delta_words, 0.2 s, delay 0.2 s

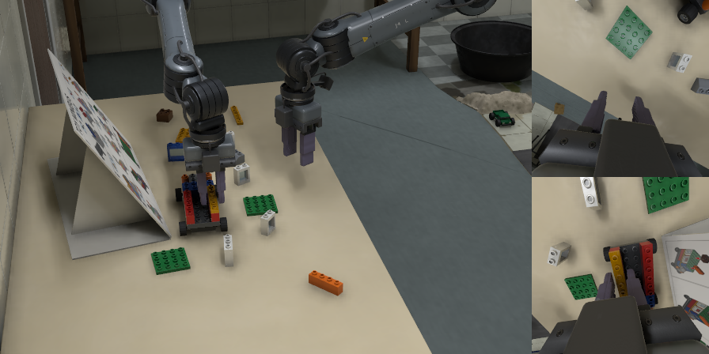R -129 863 1432, 0 100 0, -99 0 -15, 24. L 45 838 1551, 0 100 0, -59 0 80, 45. Base. Camera 925, -1 50 87, 100 3 0

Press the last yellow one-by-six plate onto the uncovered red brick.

R right 1 up 13 away 2 tipaway 0 open 6 L right 0 B500500500
